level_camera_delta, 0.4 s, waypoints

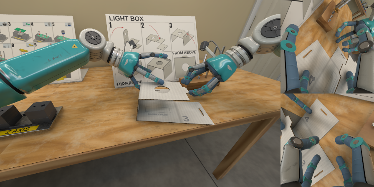R 170 171 321, -68 72 13, 72 69 -6, 52, tips 0 -29 123, 29 0 123, 0 36 124, -29 0 123. L 49 145 357, 88 46 8, 44 -88 18, 126, tips 0 73 123, 73 0 123, 0 -69 124, -72 0 123. Base. Head 0 32. Camera 217, 0 53 85, 100 0 0

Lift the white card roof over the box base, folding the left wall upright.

R529508462493519495494t500500500i500500500m500494499r500500500 L501503500501500500500i500500500m500490496r499500500 B500500500
